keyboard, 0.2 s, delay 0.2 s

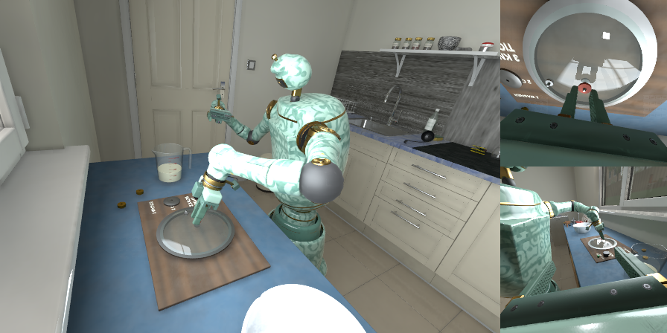R -107 294 1147, 25 10 -96, -96 -14 -26, 110. L -115 462 583, -34 93 -12, 35 1 -94, 22. Base. Camera 526, 5 42 91, 99 -12 0

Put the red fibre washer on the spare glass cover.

L> a1 f2 x22
